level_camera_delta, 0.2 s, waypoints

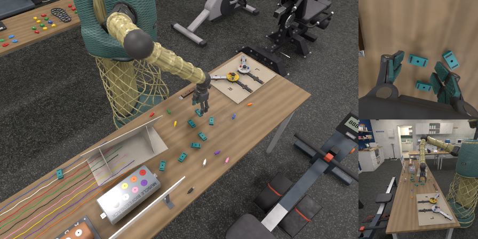R 134 1168 999, 0 100 0, 52 0 -85, 74. Base. Camera 1232, 0 79 61, 100 0 0

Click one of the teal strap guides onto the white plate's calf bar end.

R499511501500500500493 B500500500
